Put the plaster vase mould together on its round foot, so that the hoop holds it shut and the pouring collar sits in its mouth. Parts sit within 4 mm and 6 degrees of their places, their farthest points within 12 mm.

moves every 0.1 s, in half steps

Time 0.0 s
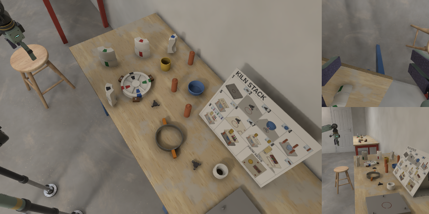C560 R347687430500600500421500561120e280650375

R500500500500500500460
R511502497500500500460
R528502491500498500460
R555504483500490500460
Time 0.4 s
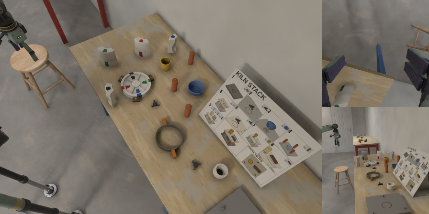C560 R351687429500600500420500560104e281650376

R580506474500480500460e533504540
R598510470500472500460
R603510468500468500467
R603508468500464500500e559496548
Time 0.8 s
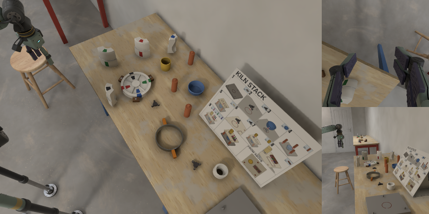C560 R371689422499600500410500543068e290648384

R604508467501462499500e563498550
R604510470500464497500e567492543
R604508467499464499500e573498545
R603508468499464499500e579498542
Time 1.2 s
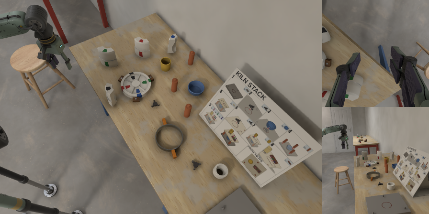C560 R390691416500600500402500520058e305648394

R603510468501464499500e584504542
R605510468501462499500e588504538
R604508467501464499500e590502531
R605510468500464500500e598512531
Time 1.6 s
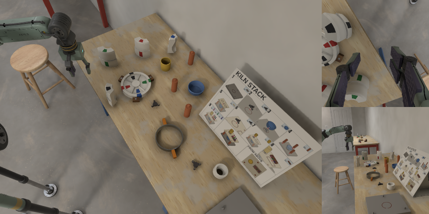C560 R412693409500600500400500494058e324648402

R603510468499464499500e595510522
R600518468500466497500
R598524467501472499500
R581534473501482499500e578528514
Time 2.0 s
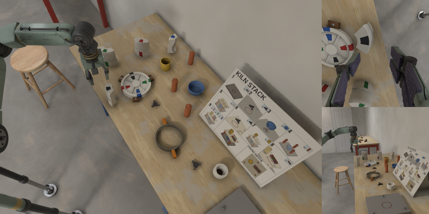C560 R436697401499600500405499469058e345649405

R555538483e553544517
R528534494e526532511
R511522497
hold
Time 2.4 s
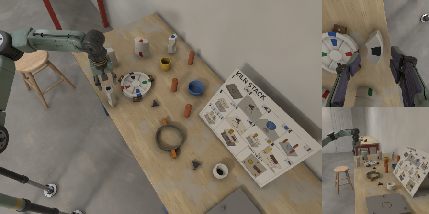C560 R441703399500600500405500467058e352655407

R500504500
hold
hold
R500502500
R501514499
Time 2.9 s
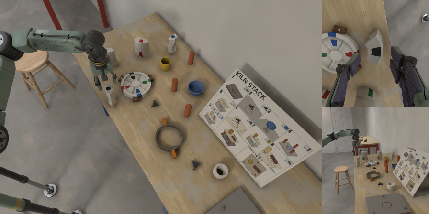C560 R441703399500600500405500468058e352655407

R501528499500498500500
R501538499
R501540499
R500540500
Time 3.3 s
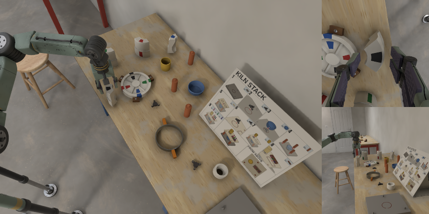C560 R442711399500600500406500467058e352659408

R501532501500500500487
R500522500
R499514499
R500506500
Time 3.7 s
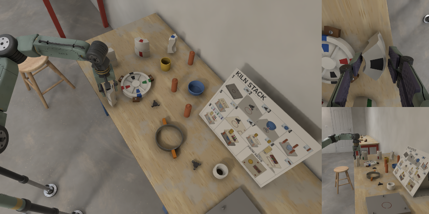C560 R442716399500600500406500467046e352661409

hold
hold
R500500500500500500460
R500500500500500500460
R500500500500500500460
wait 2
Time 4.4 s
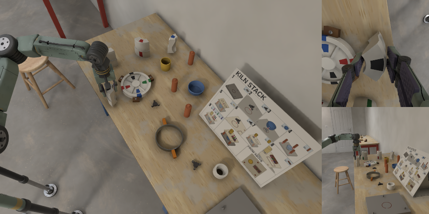C560 R442716399500600500406500467045e352661409

R500500500500500500460
R500500500500500500464
hold
hold
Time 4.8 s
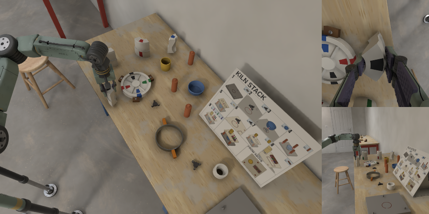C560 R442716399500600500406500467036e352661409

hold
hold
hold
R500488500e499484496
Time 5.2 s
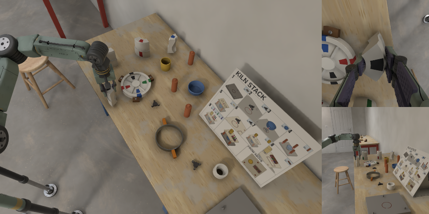C560 R442716399500600500406500467036e352661409

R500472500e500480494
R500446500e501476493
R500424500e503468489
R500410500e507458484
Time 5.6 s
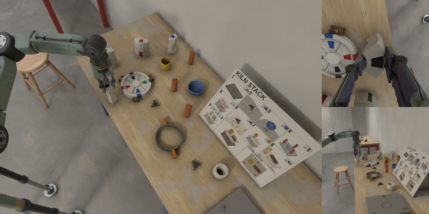C560 R442706399500600500406500467037e352656407

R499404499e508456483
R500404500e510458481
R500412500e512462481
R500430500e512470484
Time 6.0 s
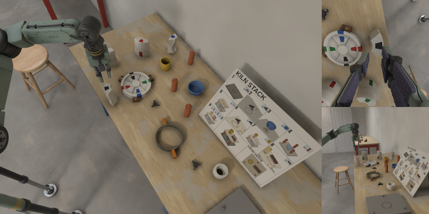C560 R442688399500600500406500467024e354647404

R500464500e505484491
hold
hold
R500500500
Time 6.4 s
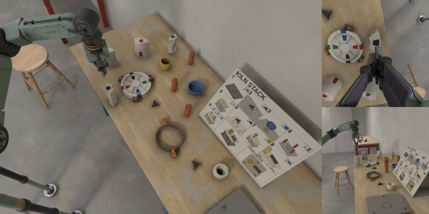C560 R442681399500600500406500467000e355645402

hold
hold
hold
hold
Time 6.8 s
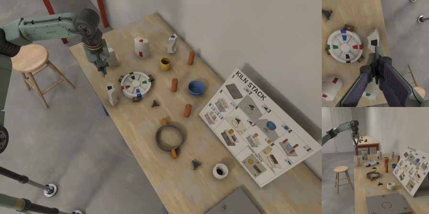C560 R442681399500600500406500467000e355645402

hold
hold
hold
R501518501500500500540
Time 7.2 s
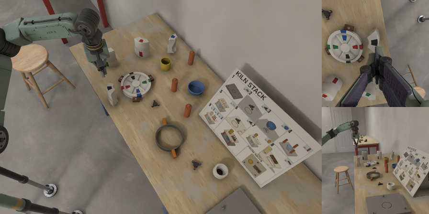C560 R442682399500600500406500467000e355645402

R503540503500500500540
R504566504500502500540
R506584503500502500540e495536517
R504580501500502500540e495532514
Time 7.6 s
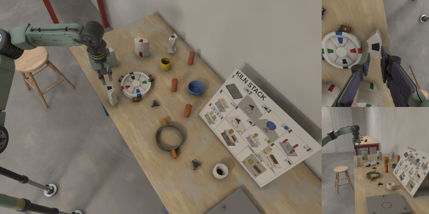C560 R443696400500600500405500468025e354651405

R501560501500502500537e495526511
R500536503e496518507
R500520500
R500506500
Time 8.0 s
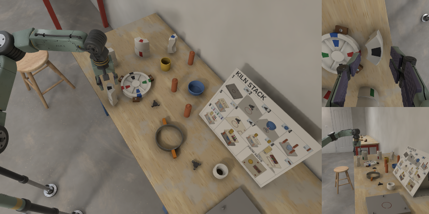C560 R443703400500600500405500468058e354655407

R500500500
hold
hold
R500514500500498500500
R500530500
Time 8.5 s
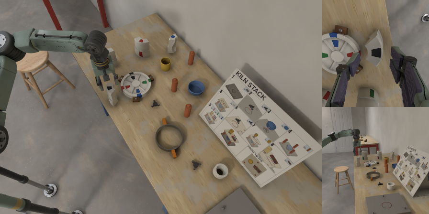C560 R443705400500600500405500468058e354656407

R500540500
R501542499
R501540499
R501534501499500499487e496512504
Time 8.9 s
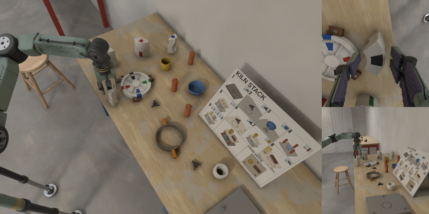C560 R443713400500600500405500468058e354660409

R500522500
R500514500
hold
hold
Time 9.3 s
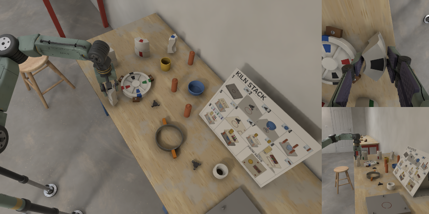C560 R443716400500600499405500467045e353661409

R500498500501500499460
R500498500501500499460
R500500500500500500460
R500500500500500500464
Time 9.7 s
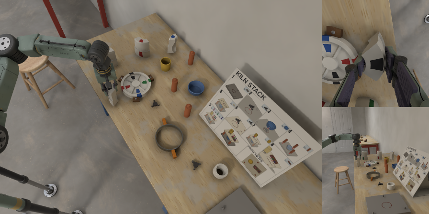C560 R443716400501600500405501467036e353661409

hold
hold
hold
hold
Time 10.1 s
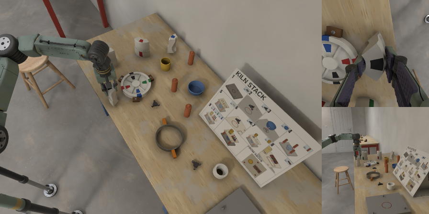C560 R443716400501600500405501467036e353661409

R500488500
R500472500
R500446500
R499426499
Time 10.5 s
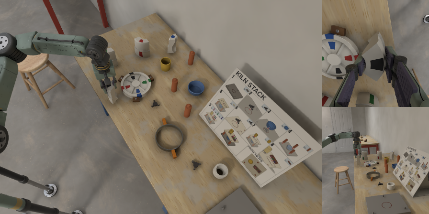C560 R443708400501600500405501467035e353659408

R500410500e508456483
R500402500e511450480
R500402500e511454480
R500406500e514458480
